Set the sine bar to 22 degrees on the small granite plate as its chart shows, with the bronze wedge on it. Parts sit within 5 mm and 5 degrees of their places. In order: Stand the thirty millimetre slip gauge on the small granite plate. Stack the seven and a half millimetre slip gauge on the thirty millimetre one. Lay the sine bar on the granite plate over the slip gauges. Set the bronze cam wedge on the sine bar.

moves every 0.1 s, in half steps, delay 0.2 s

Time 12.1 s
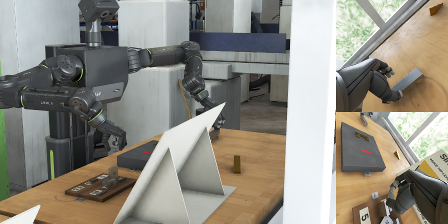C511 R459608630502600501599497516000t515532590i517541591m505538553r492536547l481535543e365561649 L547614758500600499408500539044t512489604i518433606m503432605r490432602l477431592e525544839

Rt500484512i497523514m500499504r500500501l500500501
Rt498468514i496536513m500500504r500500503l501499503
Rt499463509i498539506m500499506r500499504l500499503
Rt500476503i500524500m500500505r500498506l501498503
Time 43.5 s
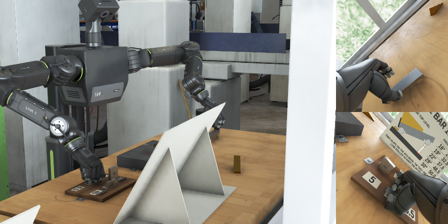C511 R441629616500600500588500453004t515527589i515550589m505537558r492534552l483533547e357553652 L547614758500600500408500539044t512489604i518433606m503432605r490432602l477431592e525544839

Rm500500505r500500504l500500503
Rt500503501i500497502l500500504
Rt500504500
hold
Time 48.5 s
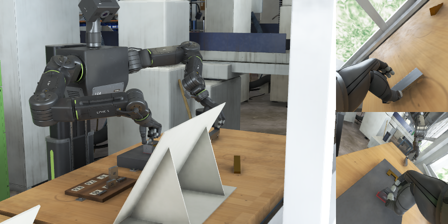C511 R483613675502600505548494587001t515529590i515547591m506538553r491535547l482535543e399575645 L547614758500600499408500539044t512489604i518433606m503432605r490432602l477431592e525544840

R498506502
R498506502
hold
hold
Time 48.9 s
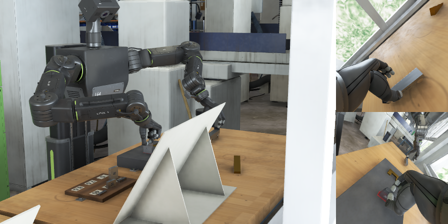C511 R483614675502600505548494587001t515529590i515547591m506538553r491535547l482535543e399575645 L547614758500600499408500539044t512489604i518433606m503432605r490432602l477431592e525544840

Rt501504499r500501500 L498500500t500499500i500501500m500501500l500499500
Rt500502499i500498499 L498512500t500495500i500505500m500505500r500505500l500503500
Rt500499500i500500501r500499500 L498526500
Ri500501500r500499500 L498540502t500495500i500506500m500505500r500505500e506526490
Rt500498500i500502500 L498548502t500496500i500506500m500505500r500505500l500503500e507530488
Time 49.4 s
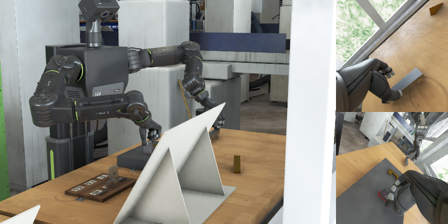C511 R483614675503600505548494587001t515529590i515547591m506538553r491536547l482535543e399575646 L547615758500600499408500539039t512486604i518435606m503435605r490434602l477432592e525545839

Rt500498500i500503499 L498546502t500496500i500506500m500505500r500505500l500503500e507526488
Rt500496500i499504500 L498540502500500500500t500496500i500507500m500505500r500505500l500503500e507524488
Rt500494501i499507500m500499504r500500503l500500502 L498524502t500496500i500507500m500505500r500505500l500503500
Rt500496500m500498506r500499503l500499502 Lt500496500i500507500m500505500r500505500l500504500
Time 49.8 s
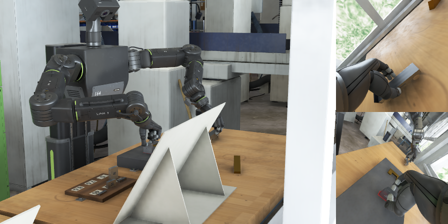C511 R483615675502600505548494587004t515527590i515550591m506538553r492535547l482535543e399575646 L547622758500600500408500539028t512482604i518442606m504441605r490440602l477436592e526548838

Rt500498500m500499506r500499506l500498505 Lt500496500i500501499m500505500r500505500
Rm500500505l500499503 Lt500495499i500506498m500501499r500508500l500506500
Rm500500504 Lt502483495i499512496m500504498r500503499l500510500
Rr500500502l501500501 Lt503473490i499517494m500506497r500505498l500509500
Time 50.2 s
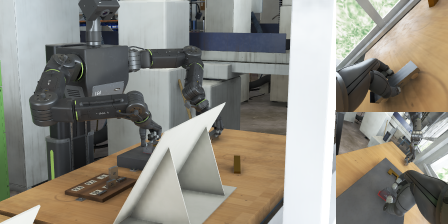C511 R483615675502600505548494587011t515523590i514556591m506536559r492533552l482533546e399574646 L547624758500600500408500539022t512480605i518445606m503445606r490445603l477440592e526550838

Rr500500502l501500501 Lt503470488i499518494m500507497r501506498
Rt500500501 Li499519493m500508497r501504499l501503499
Rl500500501 Ll501504499
Rl500500501 Lr500504498l501503499
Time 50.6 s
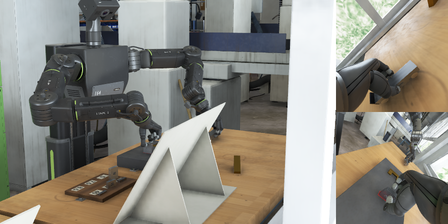C511 R483614675502600505548494587011t515523590i514556591m506536562r492533555l482533548e399574646 L547624758500600500408500539020t513478604i517446606m503446605r489446602l476447592e526550838

R498490500l500500501 L498490500m501507498
R498474500l500500501 L498472500
R492452494l500500501e498474492 L489450487498500500500
R485428483e491450486 L470428465494500502500t501471488r500502500l499500500
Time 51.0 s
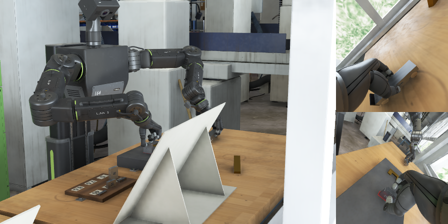C511 R483614675502600505548494587011t514522591i514556591m506536562r492533555l482533549e399574646 L547624758500600500408500539019t513478604i515446606m503446605r489447602l477449592e526550838

R473410471e483432483 L447418438492502504500
R466402458e475420483 L428424417490502504500
R462406452e468428489 L418436402488504505500r501503499l501502500
R464416452e470436493 L413450394486504505500
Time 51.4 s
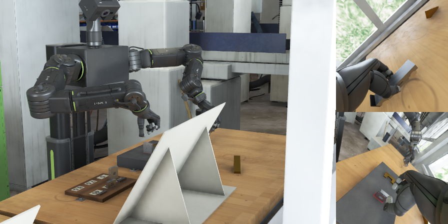C511 R481603672503600505548495587011t515522591i514556591m506536562r492533555l482533550e397568644 L542614752499600497408500539019t514478604i515446606m504446605r489447602l476449592e527547836

R470432459e476446495 L409458392484504505500e523472383
R475448469e484458497 L407464392484504507500e515464375
R483464479e490472498 L407466392484504507500e506452368
R488478489 L409468392484504507500t500471488l500501500e494442364
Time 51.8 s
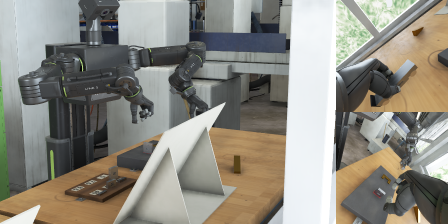C511 R476590664503600505548494587011t515522591i514556591m506536562r492533555l482533550e392557642 L529607735496599490409500541019t514478604i515446606m504446605r490447602l477451592e531543822

L409468392484504507500e486446367
L409468392484504507500e478456371
L409468392484504507500e467454374
L407470392484504507500e461468376
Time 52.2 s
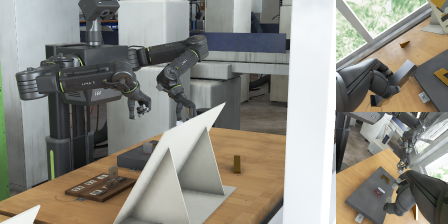C511 R474587662503600505548494587011t515522591i514556591m506536562r492533555l482533550e391554642 L514603717492598481410500543019t513478604i515446606m504446605r490447602l476451592e532535801

L407476394484504507500e457482382
L409484394486502505500t500471488r500503499l499500500e457504386
L418498406488502505500e458520398
L431516421488502505500e464532414
